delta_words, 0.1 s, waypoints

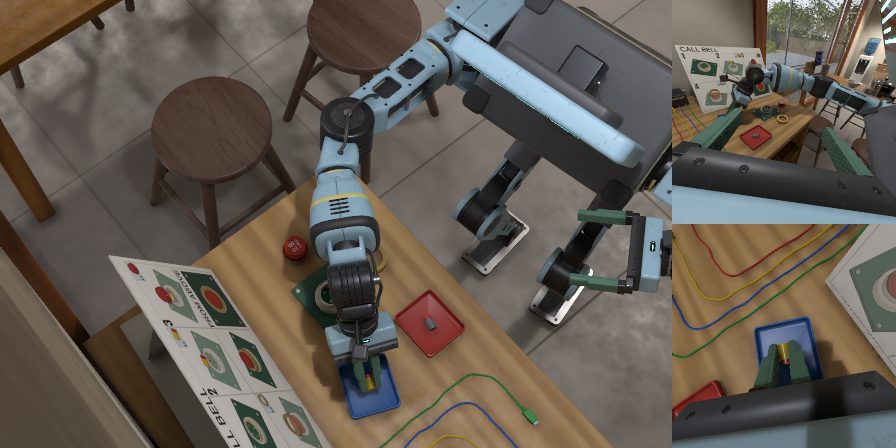R 48 1643 481, 15 83 -53, -96 -1 -28, 14. L 380 1427 636, -96 20 21, 23 10 97, 110. Base. Camera 2481, -1 90 43, 100 1 0

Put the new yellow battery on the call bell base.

R left 5 up 29 away 16 tipaway 0 close 7 L right 0 B500500500
